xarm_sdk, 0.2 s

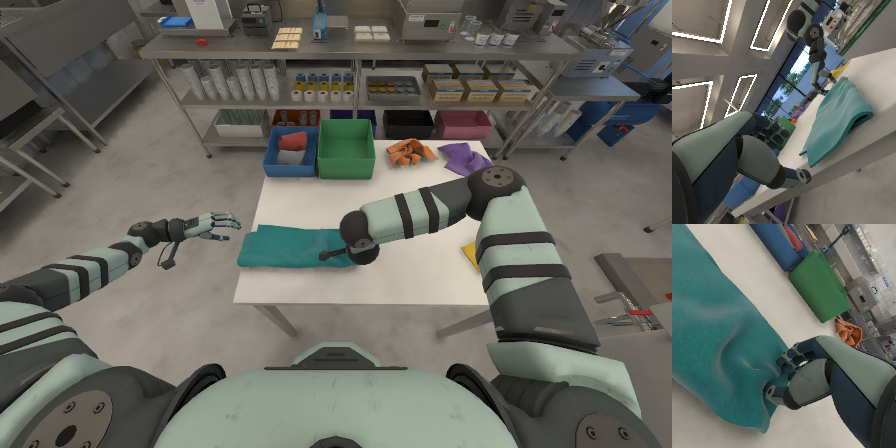R 440 -45 818, 0 1 -100, 100 -6 0, 29, tips 13 19 104, 18 61 105, 3 59 105, -10 56 102. L 476 313 842, 22 -62 -75, -26 70 -66, 51, tips 12 -8 105, 18 -71 105, 3 -71 105, -10 -72 102. Base. Head 0 56. Camera 124 2 1410, 56 0 -83, 0 -100 0
right.set_servo_cartesian([439.9, -45.4, 817.8, -179.8, -0.5, 86.6])
right.set_gripper_position(301)
right.move_thumb(13.0, 19.2, 104.0)
right.move_index(17.7, 61.5, 104.9)
right.move_middle(3.4, 59.3, 105.3)
right.move_ring(-10.3, 55.8, 102.2)
left.set_servo_cartesian([475.7, 313.0, 842.5, -138.7, -0.6, -160.2])
left.set_gripper_position(534)
left.move_thumb(12.4, -7.6, 104.6)
left.move_index(17.7, -70.8, 105.4)
left.move_middle(3.4, -70.9, 105.3)
left.move_ring(-10.5, -71.6, 102.4)
base.move(0.0, 0.0, 0.0)
head.move(0.0, 56.0)

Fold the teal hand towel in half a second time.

right.set_servo_cartesian([439.9, -45.1, 816.5, -179.6, -0.5, 86.6])
right.set_gripper_position(305)
right.move_thumb(13.3, 20.1, 104.4)
right.move_index(18.0, 62.2, 105.1)
right.move_middle(3.3, 59.3, 105.5)
right.move_ring(-10.3, 56.6, 102.3)
left.set_servo_cartesian([476.9, 308.1, 828.0, -133.9, -0.4, -168.2])
left.set_gripper_position(538)
left.move_thumb(12.4, -7.3, 104.6)
left.move_index(17.7, -70.5, 105.5)
left.move_middle(3.4, -71.0, 105.3)
left.move_ring(-10.5, -71.8, 102.4)
